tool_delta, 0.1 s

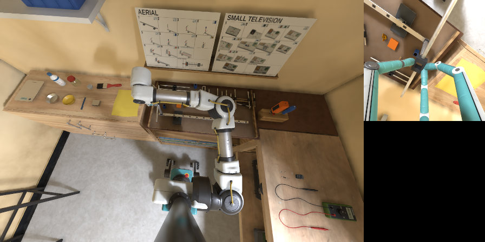R -171 688 400, -1 98 20, -100 -2 4, 12, tips 0 -29 198, 3 2 199, -4 2 200. Base. Camera 934, 0 93 36, 100 0 0

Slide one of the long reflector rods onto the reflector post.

R505503508502499507515t500520494i474485486m526485486 B500500500
